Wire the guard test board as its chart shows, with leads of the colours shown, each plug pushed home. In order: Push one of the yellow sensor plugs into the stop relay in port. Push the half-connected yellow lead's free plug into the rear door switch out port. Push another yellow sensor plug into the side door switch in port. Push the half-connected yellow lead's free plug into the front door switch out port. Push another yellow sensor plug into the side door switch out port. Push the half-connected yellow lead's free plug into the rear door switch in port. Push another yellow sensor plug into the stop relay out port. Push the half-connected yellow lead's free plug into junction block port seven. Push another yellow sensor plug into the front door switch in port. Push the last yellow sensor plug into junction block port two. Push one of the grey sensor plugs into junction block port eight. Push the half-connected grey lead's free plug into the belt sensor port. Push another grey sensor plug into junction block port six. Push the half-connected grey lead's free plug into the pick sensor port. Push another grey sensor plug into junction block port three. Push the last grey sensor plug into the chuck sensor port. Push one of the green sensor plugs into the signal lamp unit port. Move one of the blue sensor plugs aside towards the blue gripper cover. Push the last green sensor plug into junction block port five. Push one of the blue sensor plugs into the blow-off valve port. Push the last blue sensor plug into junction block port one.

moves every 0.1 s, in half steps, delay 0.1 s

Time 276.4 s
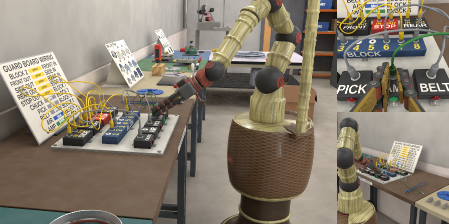C515 R486597613421560511513499599012e602487656

hold
hold
hold
hold
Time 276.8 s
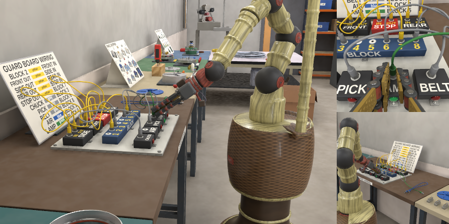C515 R486597613421560511513499599012e602487656

hold
hold
hold
hold
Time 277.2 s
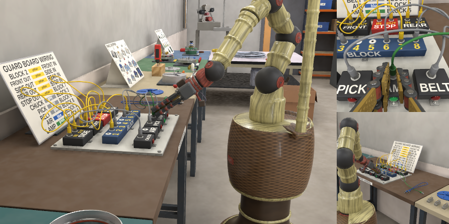C515 R486597613421560511513499599012e602487656

hold
R501494503500500500512
hold
hold
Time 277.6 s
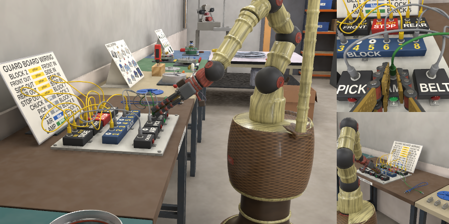C515 R486597613421561511513499599012e602487656

hold
hold
hold
R504496502
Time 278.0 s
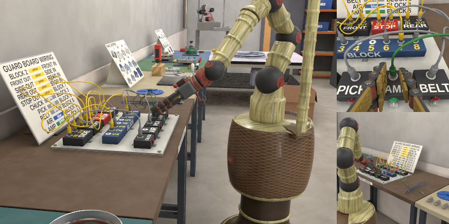C515 R486597613421560511513499599024e602486656

R513488501
R522478501
R530464498
R533454498
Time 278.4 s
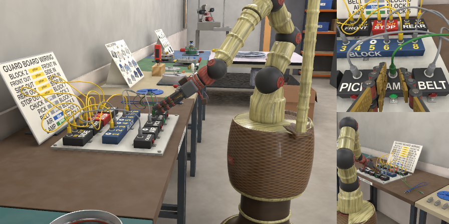C515 R488594613421560511513499599024e604485657

R533438498499504493500
R528428499501506485500
R516426500501504478500
R510438508502504476500
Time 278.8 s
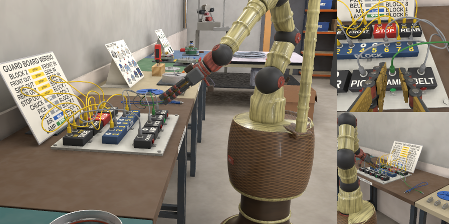C515 R495582612425565512514498599024e610479662

R505448521502506476500
R502456533500506475500
R499468547498504474500
R496480557498504474500
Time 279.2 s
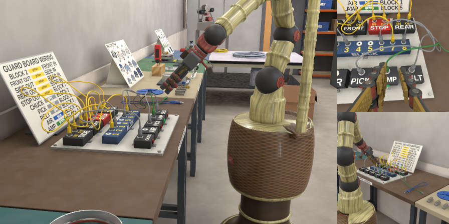C515 R495572616438577514517495598024e612472664

R495492563497504476500
R493498562497502476500
R494504565498502474500
R492504569498502474500
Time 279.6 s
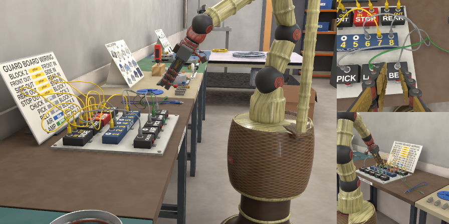C515 R494571629453587514517494598024e613469664

R493506571497500473500
R492506573495498472500
R490508577494498469500
R490510584492496468500
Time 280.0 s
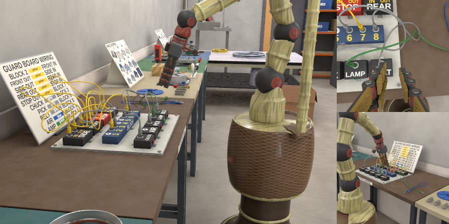C515 R492573643471595510515494599024e607468662

R488512589493494467500
R489512594491492466500
R488514596490488465500
R488512596490486465500
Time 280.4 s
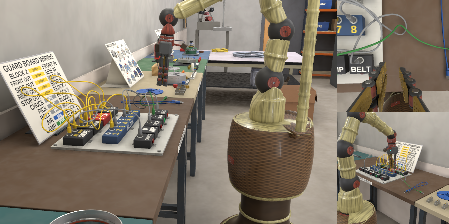C515 R489576661495600502510498600024e593468662

R489514594490486465500
R488514592491484466500
R489516590491482467500
R490516588491482467500
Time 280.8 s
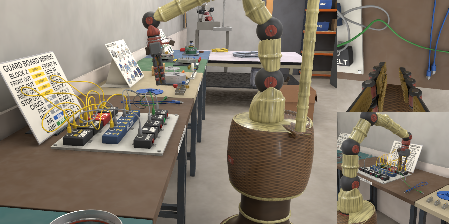C515 R487579680520598494499506600024e573473668

R491516586491482467500
R490516584491480466500
R491518582491478466500
R492524578491478467500
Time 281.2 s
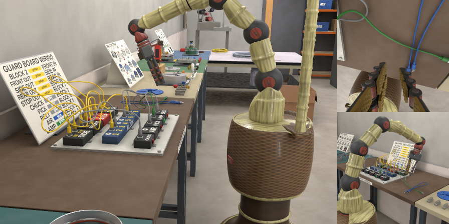C515 R484582698543590490488516598024e553483678

R493538571492478468500
R496552557494480469500
R501558528496486477500
R504550502500492488500
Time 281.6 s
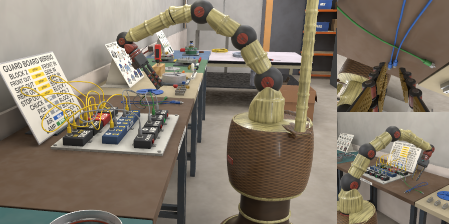C515 R482591711563578491480527594024e535498687

R505526491
hold
R503498499
hold
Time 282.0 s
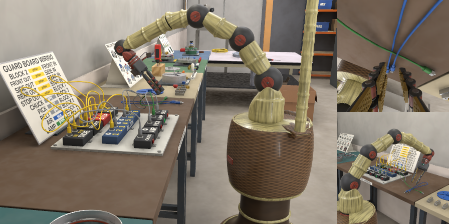C515 R483597711565576493478528594024e531503687

R505498498
R520500497500502500500
R540502497500506500500
R560504499499510502500
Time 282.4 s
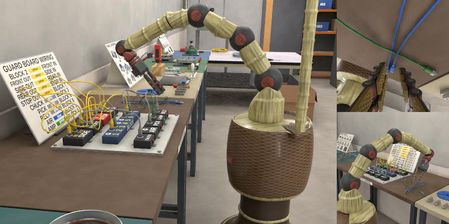C515 R485598711565575492479528594024e532502687

R572504498501512503500
R573506499502512501500
R573508497500512500500
R570510497500512500500
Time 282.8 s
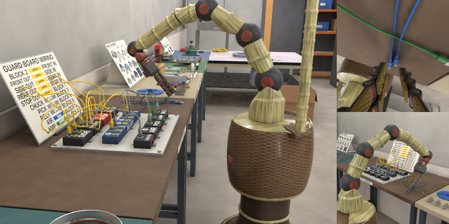C515 R499599711563576487487527595024e541495688

R566516495500512500500
R548524492500510500500
R528530490500508500500
R511526492
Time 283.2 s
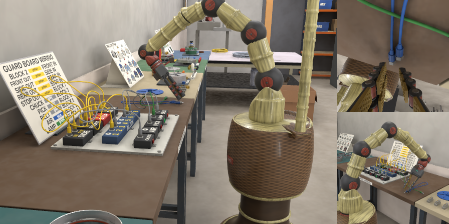C515 R510604710562576482494527596024e548491689

R505520491
R501510489
R503502486
R503498481
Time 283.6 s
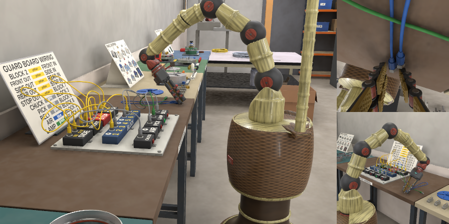C515 R511608708562576481495527596024e547493689

R502498476
R498498474
R493498476
R488498480
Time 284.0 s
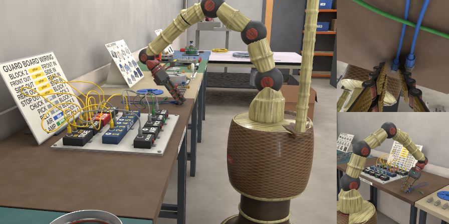C515 R511608704562576482495527596024e547492687

R484498484
R481498489
R480494496
R488482505
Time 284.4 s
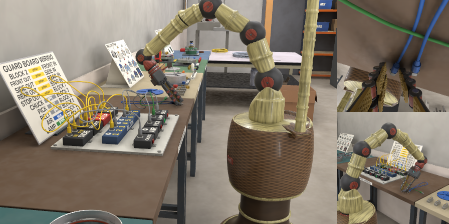C515 R507608701562576482495527596024e545493686

R491468516
R476460528
R450464537
R431476542
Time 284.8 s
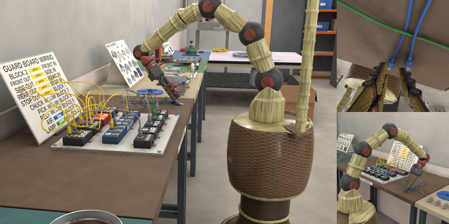C515 R502602705562576481495527596024e544493687

R433488543
R450492532
R473492520
R492492507
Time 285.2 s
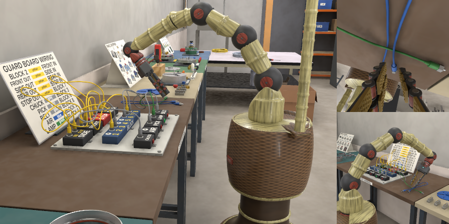C515 R489600713562576481495528596024e536500692

R499494502
hold
hold
hold
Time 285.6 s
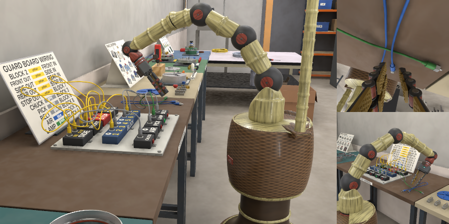C515 R489600714562576481495527596024e535501692

hold
R505496496
R506496494
hold
hold
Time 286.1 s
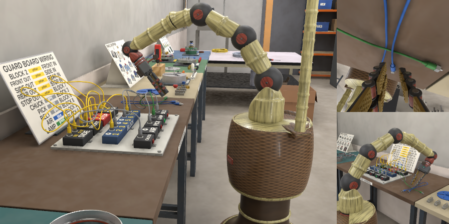C515 R489600713562576481495527596024e535501692

hold
R516498500
R531502501
R549508502
R556514501501500498500
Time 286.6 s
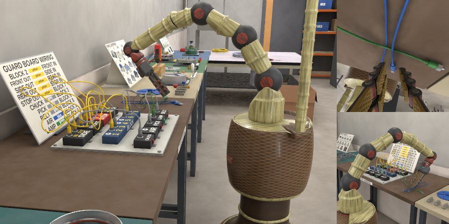C515 R492600713562576481495527596024e537500692

R545520497
R523524492
R508524490
R502520492
